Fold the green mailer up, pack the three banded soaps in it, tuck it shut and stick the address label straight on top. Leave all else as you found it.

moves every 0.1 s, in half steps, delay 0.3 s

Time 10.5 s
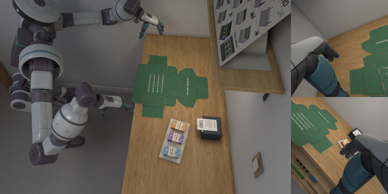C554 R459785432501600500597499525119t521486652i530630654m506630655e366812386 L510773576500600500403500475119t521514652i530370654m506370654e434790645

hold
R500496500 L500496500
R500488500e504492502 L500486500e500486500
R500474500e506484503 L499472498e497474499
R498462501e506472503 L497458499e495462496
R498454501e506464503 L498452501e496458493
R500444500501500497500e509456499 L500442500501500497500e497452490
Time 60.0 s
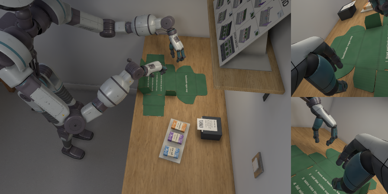C554 R520809524522593529588468536036t521529653i530586655m506586654e401805430 L556820569507599490441512580036t522470654i530414655m506413654e432794618

hold
Lt499505501i499493502m500505497
Lt499517502i497479503m500520484
Lt500531501i494470501m502531460
Lt501533498i493466496m502523454
Lt501527496i495477495m502510464
Lm501502478
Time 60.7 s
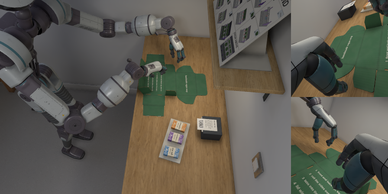C554 R520809524522593529588468536036t521529653i530586655m506586654e400805430 L556820569507599490441512580043t521476655i529405657m506422649e432794618

hold
Lm500500494
Lm500500498
R498502501 Lt500499500i500508502
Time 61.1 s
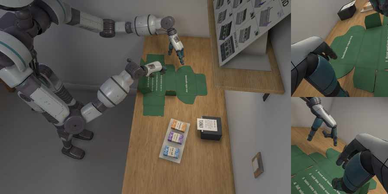C554 R520809524522593529588468536036t521529653i530586655m506586654e400805430 L556820569507599490441512580083t522512652i522371653m508445599e432794618

R498516501 L500506500t500496501i500511502
R498536501 L500510500t500493501i500513501
R500548500 L498514501t499491501i499511500
R501548502 L500512500t499490500i499510500
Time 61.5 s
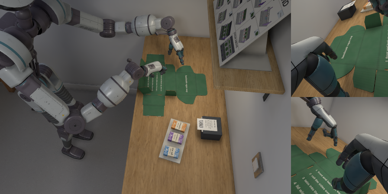C554 R520809524522593530588468536036t521529653i530586655m506586654e400805430 L556820569507599490441512580084t522513652i522372653m509445593e432794618

R498548501 L500512500t500489500i500510500
R497550502 L500512500t500489500i500511495
R498548501 L498512501t500489500i501511489
R499546503 L498512501t500491498i502510484
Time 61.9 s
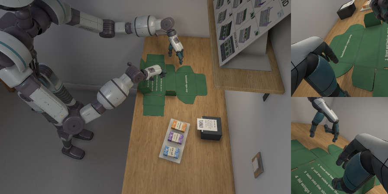C554 R520818524522593529588468536036t521529653i530586655m506586654e398808431 L556823569506599490441512580066t521503653i521388654m509445593e432795617

R498540501 L498512501t501490491i503508486
R500532500 L501512502t502489484i501503492
R502522499 L501512502t502490483i501503497
R500518500 L500514500t501495490i501503499
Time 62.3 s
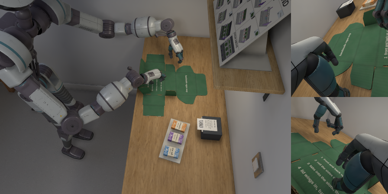C554 R520828525521593530588468536036t521529653i530586655m506586654e395810432 L555825569507599490441512580044t521489653i523404643m509445593e431796617

R500520500 L500516500t500496495
L501516502t500497498i500501500
L504514502
Rt500496501 L504514502t500500501i500503499m500500499
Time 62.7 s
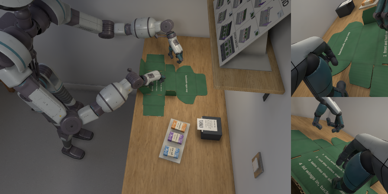C554 R519831525522593529588468536034t521531653i530586655m506586654e393811433 L555827569507599490441512580028t524477635i525410635m509445593e431796617

L503512501t500499500i499500500m500500499
Rt499495502 L501512502i500499500m500501500
Rt499494502 L503512501m500500501
L504514502
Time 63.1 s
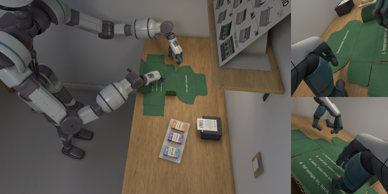C554 R519832525521593529588469536033t522533652i530586655m506586654e394811433 L555830570507599490441512580025t524474634i525412635m509445593e430797616

Rt499493502 L503516501
Rt499492501 L503518501
Rt499492501 L504518500
Rt499491501 L504520500
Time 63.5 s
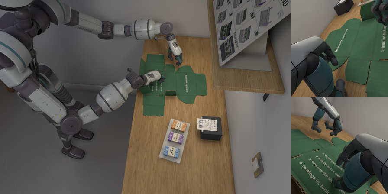C554 R519831525521593529588469536033t522533653i530586655m506586654e394811433 L555833570506599490441512580025t524473634i525410635m509446593e430798616

L504518500
L503516501
Rt499490502 L503510501
hold
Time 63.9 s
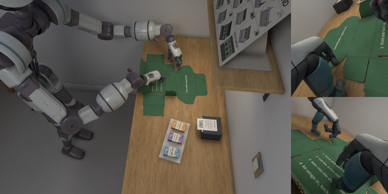C554 R519831525521593529588469536033t521532653i530586655m506586654e394811433 L555837570506599490441512580025t524473633i525410635m509446593e429798616

hold
Rt499489501
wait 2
Rt499489501 L504500500
Rt499489501 L506498499
Rt499488501
hold
